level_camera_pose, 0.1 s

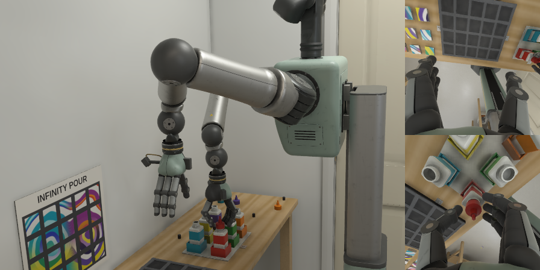R 33 629 1515, 1 100 0, 93 0 36, 39, tips 0 -29 145, 23 27 146, 0 28 147, -23 27 147. L -95 450 1244, 0 100 0, 37 0 93, 126, tips 0 76 145, 23 -74 147, 0 -74 147, -23 -74 147. Base. Camera 1575, -1 20 98, 100 4 0
R508657629501600500593500536039t500500500i500500500m500500500r500500500 L476613561500600500537500593126t500500500i500500500m500500500r500500500 B500500500

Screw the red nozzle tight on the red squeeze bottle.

R508657629501600500564499576039
